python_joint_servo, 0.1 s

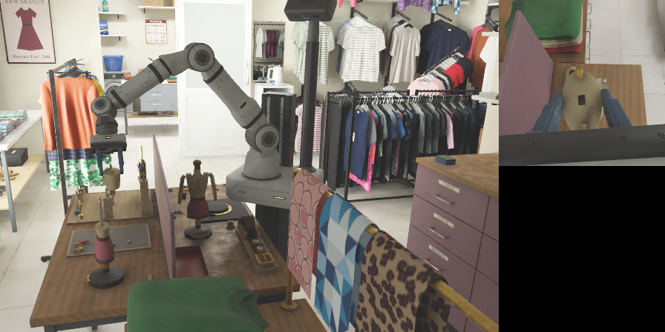R joints 45 35 88 43 63 70, 575 -328 358, 45 41 -79, 68 -74 0, 51. Torso joints 607. Base. Camera 1666 557 786, -89 -34 -29, -36 93 2
arm.servo_j([0.792, 0.608, 1.538, 0.751, 1.104, 1.220])
arm.gripper.move(0.051)
torso.move(0.607)
base.move(0.000, 0.000, 0.000)

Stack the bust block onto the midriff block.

arm.servo_j([0.747, 0.675, 1.421, 0.746, 1.114, 1.288])
arm.gripper.move(0.041)
